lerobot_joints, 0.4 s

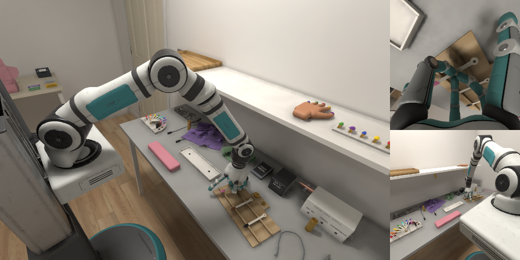R joints 34 55 87 0 38 72, 552 -330 40, 0 0 -100, -27 -96 0, 6, tips 0 -11 134, 105 -34 136, 7 9 134, -7 9 134, -104 -34 136. Torso joints 749. Base. Camera 17 -599 745, 58 59 -57, 73 -68 4
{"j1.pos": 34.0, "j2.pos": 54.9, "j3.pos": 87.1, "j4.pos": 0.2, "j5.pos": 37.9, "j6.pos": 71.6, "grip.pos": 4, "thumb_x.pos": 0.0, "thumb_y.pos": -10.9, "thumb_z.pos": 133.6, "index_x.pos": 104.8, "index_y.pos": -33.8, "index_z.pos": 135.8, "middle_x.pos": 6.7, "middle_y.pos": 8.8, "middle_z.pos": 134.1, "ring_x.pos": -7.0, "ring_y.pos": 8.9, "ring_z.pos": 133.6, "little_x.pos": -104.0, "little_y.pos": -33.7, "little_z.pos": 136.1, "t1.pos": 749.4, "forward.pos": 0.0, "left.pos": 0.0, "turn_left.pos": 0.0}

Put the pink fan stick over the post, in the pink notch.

{"j1.pos": 33.9, "j2.pos": 54.5, "j3.pos": 87.2, "j4.pos": 0.2, "j5.pos": 38.3, "j6.pos": 71.6, "grip.pos": 0, "thumb_x.pos": 0.0, "thumb_y.pos": -7.8, "thumb_z.pos": 131.5, "index_x.pos": 107.4, "index_y.pos": -34.4, "index_z.pos": 134.8, "middle_x.pos": 4.8, "middle_y.pos": 6.0, "middle_z.pos": 132.1, "ring_x.pos": -5.0, "ring_y.pos": 6.2, "ring_z.pos": 131.6, "little_x.pos": -104.7, "little_y.pos": -33.9, "little_z.pos": 135.9, "t1.pos": 749.5, "forward.pos": -0.1, "left.pos": -0.2, "turn_left.pos": 0.0}
